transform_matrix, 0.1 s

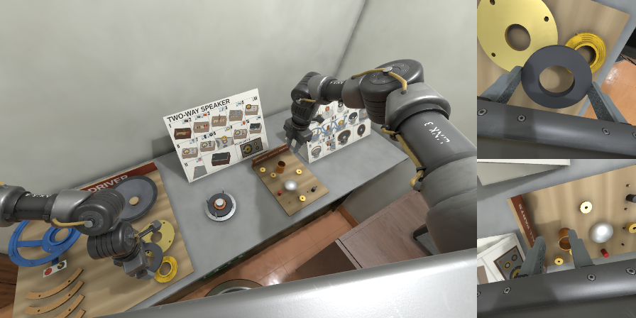R 639 -321 132, 0 -1 -100, -93 -37 0, 36. L 301 258 78, 0 0 -100, -93 -38 0, 99. Base. Camera 125 -11 763, 61 -9 -79, -15 -99 0
right matrix: 0.367 -0.930 0.004 0.639 -0.930 -0.367 -0.006 -0.321 0.007 -0.002 -1.000 0.132; gripper: 0.036
left matrix: 0.378 -0.926 0.004 0.301 -0.926 -0.378 -0.001 0.258 0.003 -0.003 -1.000 0.078; gripper: 0.099
base: 0.000 0.000 0.000

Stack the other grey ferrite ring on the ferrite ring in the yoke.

right matrix: 0.367 -0.930 0.005 0.638 -0.930 -0.367 -0.006 -0.321 0.007 -0.002 -1.000 0.132
left matrix: 0.383 -0.924 0.006 0.335 -0.924 -0.383 -0.003 0.209 0.005 -0.005 -1.000 0.084; gripper: 0.089
